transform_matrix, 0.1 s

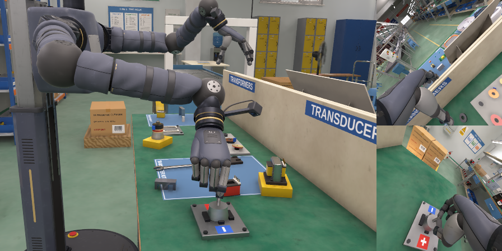R 517 -593 56, -1 -7 -100, 6 -100 7, 0, tips 18 36 106, 19 54 108, 6 45 62, -10 43 56, -22 42 51. L 617 88 283, 0 0 -100, -100 0 0, 96, tips 15 12 123, 21 -106 124, 4 -106 125, -13 -107 122, -28 -104 102. Base. Camera 464 -1218 358, -1 97 -24, 100 2 2
right matrix: 0.998 0.061 -0.014 0.517 0.060 -0.996 -0.072 -0.593 -0.018 0.071 -0.997 0.056; gripper: 0.000; thumb: 0.018 0.036 0.106; index: 0.019 0.054 0.108; middle: 0.006 0.045 0.062; ring: -0.010 0.043 0.056; little: -0.022 0.042 0.051
left matrix: 0.001 -1.000 -0.002 0.617 -1.000 -0.001 0.000 0.088 0.000 0.002 -1.000 0.283; gripper: 0.096; thumb: 0.015 0.012 0.123; index: 0.021 -0.106 0.124; middle: 0.004 -0.106 0.125; ring: -0.013 -0.107 0.122; little: -0.028 -0.104 0.102
base: 0.000 0.000 0.000

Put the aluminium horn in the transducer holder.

right matrix: 0.998 0.061 -0.013 0.517 0.060 -0.996 -0.072 -0.593 -0.018 0.072 -0.997 0.054; thumb: 0.020 0.047 0.100; index: 0.022 0.042 0.100
left matrix: 0.000 -1.000 -0.002 0.617 -1.000 0.000 0.000 0.089 0.000 0.002 -1.000 0.284
